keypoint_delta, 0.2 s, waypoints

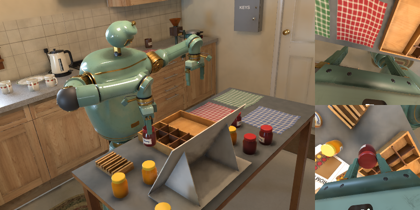R -91 562 1029, 0 100 0, -22 0 97, 51. L 169 501 1435, 0 100 0, -72 0 -69, 110. Base. Camera 716, -4 40 91, 100 9 0

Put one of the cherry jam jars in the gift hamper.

R505491528496499509504499490 L500500500 B500500500
